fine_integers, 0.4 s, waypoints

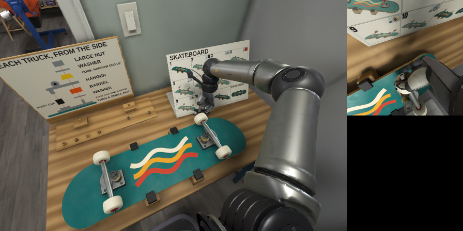R 457 -307 106, -33 72 -61, -3 -66 -75, 15, tips 12 20 105, 12 58 106, 5 36 60, -8 34 55. Base. Head -25 52. Camera 118 -35 636, 56 -26 -79, -42 -91 0
45677,-30671,10576,-22568,-1410,4022,1453,1246,1981,10489,1249,5830,10556,542,3557,6004,-824,3375,5477,0,0,0,-4350,9058

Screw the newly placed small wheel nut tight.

45716,-31056,10374,-17370,-2231,2859,1342,1241,2036,10489,1237,5800,10550,543,3657,6163,-823,3372,5513,-5,20,-2,-4348,9056
